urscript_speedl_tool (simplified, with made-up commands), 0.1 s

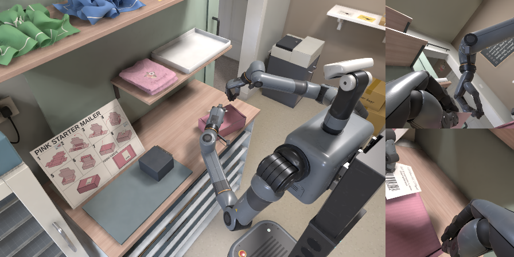R 215 947 1182, 0 100 -1, -94 0 35, 0, tips 16 41 123, 24 52 125, 6 51 125, -13 52 121. L 150 913 1033, 26 48 84, -14 88 -45, 0, tips 17 -39 123, 24 -51 124, 6 -51 124, -14 -42 56. Base. Camera 1933, 0 71 71, 100 0 0

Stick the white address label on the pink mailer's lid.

right: speedl(in_tool([0.000, 0.000, 0.000, 0.00, 0.00, 0.00]), a=5)
right: rq_move(255)
right: set_thumb([0.000, 0.000, 0.000])
right: set_index([0.000, 0.000, 0.000])
right: set_middle([0.000, 0.000, 0.000])
right: set_ring([0.000, 0.000, 0.000])
left: speedl(in_tool([0.065, -0.050, 0.095, 0.04, 0.59, 0.35]), a=5)
left: rq_move(254)
left: set_thumb([0.000, 0.000, 0.000])
left: set_index([0.000, 0.000, 0.000])
left: set_middle([0.000, 0.000, 0.000])
left: set_ring([0.000, 0.000, 0.000])
set_base([0.000, 0.000, 0.00])
